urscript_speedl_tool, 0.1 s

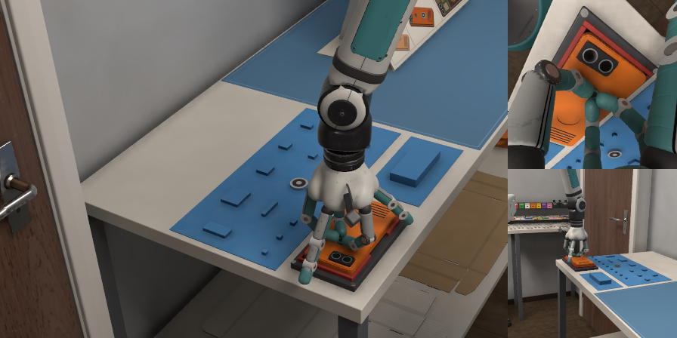R 84 844 1018, -2 100 -1, -62 0 79, 8, tips 0 -12 133, 107 -35 135, 7 10 133, -7 10 133, -107 -35 134. Base. Camera 874, -4 57 82, 100 6 0

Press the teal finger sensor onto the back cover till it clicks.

speedl(in_tool([0.000, 0.000, 0.000, 0.00, 0.00, 0.00]), a=5)
rq_move(241)
set_thumb([0.000, -0.022, 0.010])
set_index([-0.001, 0.000, 0.011])
set_middle([0.010, 0.010, 0.001])
set_ring([-0.016, 0.028, 0.007])
set_little([0.000, 0.000, 0.000])
set_base([0.000, 0.000, 0.00])
